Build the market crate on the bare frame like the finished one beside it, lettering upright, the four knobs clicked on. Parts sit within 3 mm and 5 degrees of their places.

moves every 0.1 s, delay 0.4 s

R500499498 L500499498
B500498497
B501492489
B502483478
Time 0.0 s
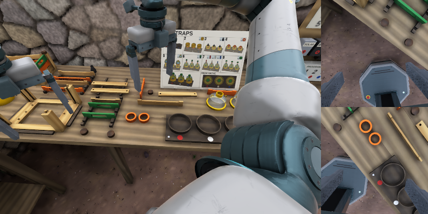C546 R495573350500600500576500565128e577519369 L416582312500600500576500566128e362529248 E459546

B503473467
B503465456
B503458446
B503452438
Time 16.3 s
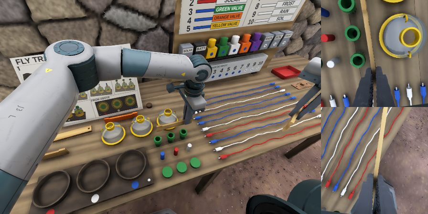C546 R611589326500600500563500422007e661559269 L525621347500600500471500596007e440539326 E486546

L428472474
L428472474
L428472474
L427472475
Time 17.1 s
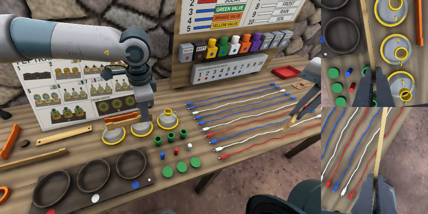C546 R612589326500600500563500422007e662559269 L479600332500600501471499596007e393525312 E486546

L438487478
L449497481
L466506487
L481510493
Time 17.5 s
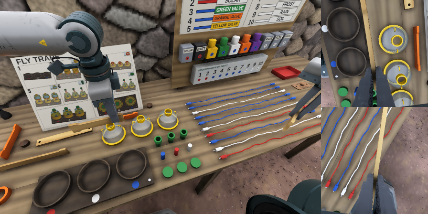C546 R612589326500600500563500422007e662559268 L456591324501600501471499596007e372521296 E486546

L492509497
hold
hold
hold
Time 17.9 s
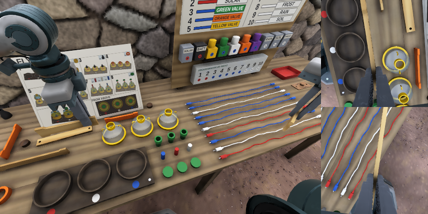C546 R612589326500600500563500422007e662559269 L440590319500600500471500596007e361524286 E486546

hold
hold
hold
B501504502
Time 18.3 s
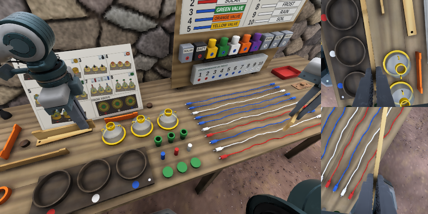C546 R612589326500600500563500422007e662559268 L439592318500600500471500596007e360525286 E486546

B502510506
B503517511
B504525516
B506532520
B507539523
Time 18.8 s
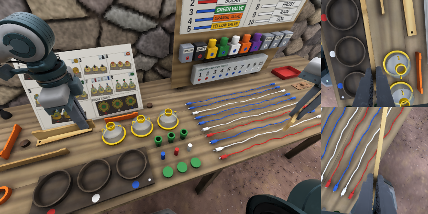C546 R612590326500600500563500422007e660559269 L438592318499600500471500596007e358525285 E486546

B508544527
B508550531
B509555535
B509560538
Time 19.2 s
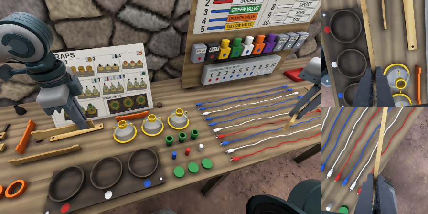C546 R611589326500600500563500422007e659559270 L438592318500600500471500596007e356526284 E486546

B510564540
B510567542
B511570543
B511571545
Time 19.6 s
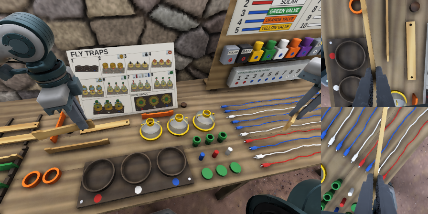C546 R612590326500600500563500422007e657559271 L438592318500600500471500596007e355525283 E486546

B511572545
B511573546
B511573545
L499499498 B511571545
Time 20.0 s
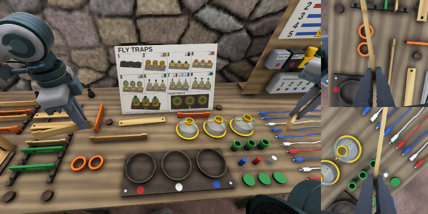C546 R612589326500600500563500423007e657559271 L438592318500600500471500596007e355525283 E486546

B511569543
B510567542
B510563539
B509559537
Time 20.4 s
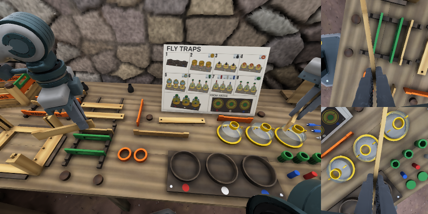C546 R612589326500600500563500422007e658559271 L439592318500600500471500596007e356525283 E486546

B509554534
B508549531
B507543527
B506537523
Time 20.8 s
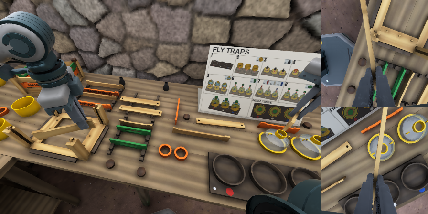C546 R612589326500600500563500422007e659559270 L439592318500600500471500596007e357525283 E486546

B506531519
B505524515
B503516511
B501509506
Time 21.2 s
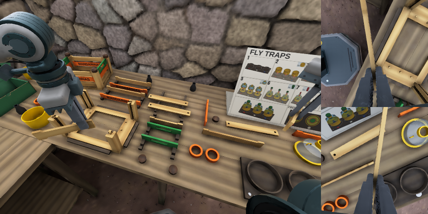C546 R612589326500600500563500422007e661559269 L439592318500600500471500596007e359525284 E486546

hold
hold
hold
hold
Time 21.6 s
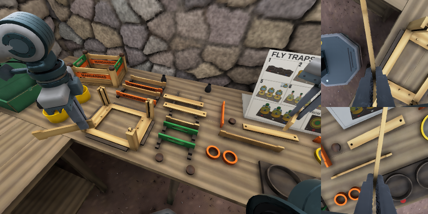C546 R612589326500600500563500422007e663559269 L439592318500600500471500596007e361525285 E486546

hold
hold
hold
hold
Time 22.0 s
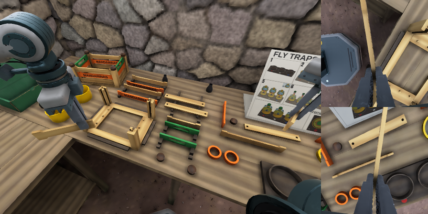C546 R612590326500600500563500422007e662559269 L439592318500600500471500596007e360525286 E486546

R500499499
hold
hold
E499501
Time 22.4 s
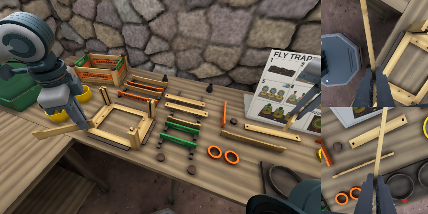C546 R612589326500600500563500423007e662559269 L439592318500600500471500596007e360525286 E486546

E494512
E486528
E482538
E485531
hold
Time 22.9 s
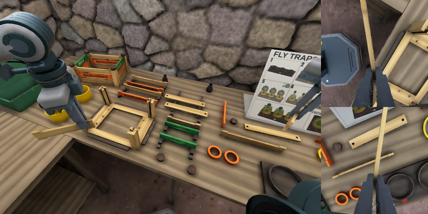C546 R612589327500600500563500423007e662559269 L439592318500600500471500596007e360525285 E486546

hold
hold
hold
hold
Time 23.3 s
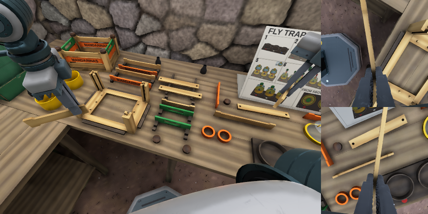C554 R606587335500600500568500427007e659557281 L433589316500600500465500593007e357523278 E482553

hold
L498491504501497500500
L495483514501494501500
L488482536502486502500
L481488556503479503500
L476498572504472503500e516499520
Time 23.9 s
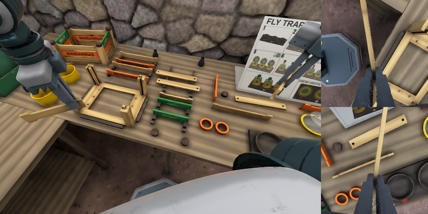C554 R605587336500600500569500427007e659556282 L432589315500600500464500593007e357522277 E482554

L473506579505468504500e520500525
L471510581506466506500
L471511581506465507500
L471513580505466507500
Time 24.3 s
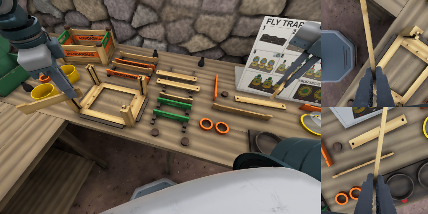C554 R605587336500600500569500427007e659556282 L429584329498600501448498586007e360521281 E482554

L473516576504468507500
L477523564504473506500
L482528548503479505500
L488528529503487504500
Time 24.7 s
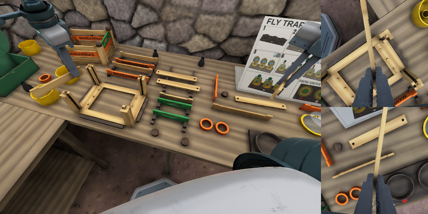C554 R605587336500600500569500427007e659556282 L420588356491600503420491559007e370522292 E482554

L493523513502493502500
L497514503
L499506499
hold
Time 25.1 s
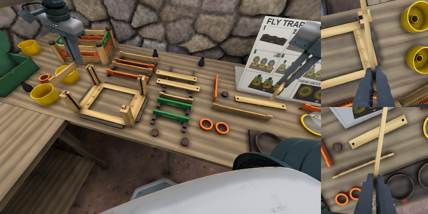C555 R605587336500600500569500427007e659556282 L412595376484599502407484532007e380527302 E482554

L500500499500499500500
hold
hold
hold
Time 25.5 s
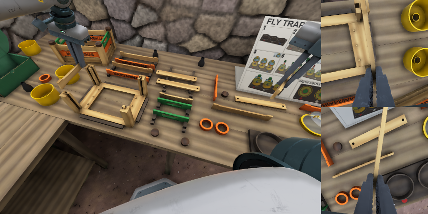C554 R605587336500600500569500427007e659556282 L411600379483598503406483528007e380529303 E482554

L500503499
L500507500
L500511500
L499511500
